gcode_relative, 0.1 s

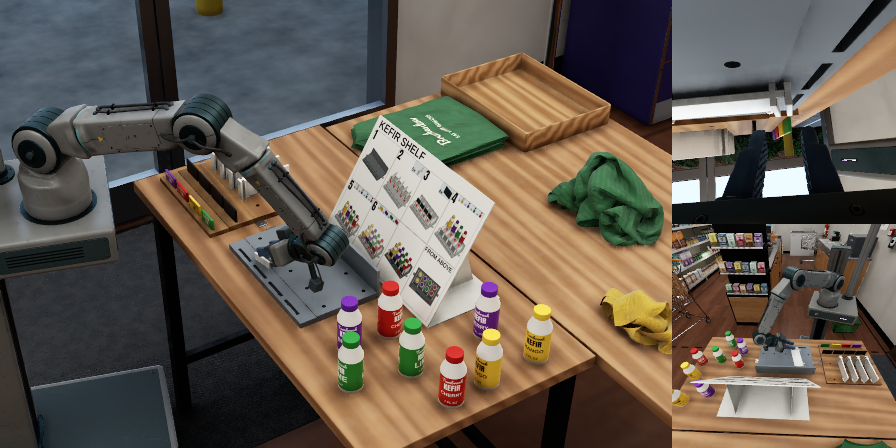R 493 -153 49, -42 75 -50, -88 -48 2, 26. Base. Camera 175 -2008 1438, 20 79 -58, 97 -25 0

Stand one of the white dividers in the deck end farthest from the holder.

G4 P0
